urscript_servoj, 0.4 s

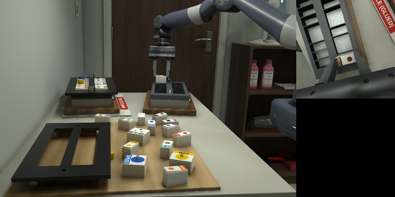R joints 53 70 31 12 91 -135, 468 -462 105, 5 28 -96, 99 -16 0, 44. Torso joints 504. Base. Camera 664 823 308, -11 -97 -23, -99 10 2
servoj([0.9214, 1.2215, 0.5346, 0.2058, 1.5800, -2.3523])
rq_move(154)
set_torso([0.504])
set_base([0.000, 0.000, 0.0000])

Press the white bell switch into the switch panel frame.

servoj([0.9212, 1.2252, 0.5389, 0.2052, 1.5712, -2.3540])
rq_move(178)
set_base([0.000, 0.000, 0.0001])
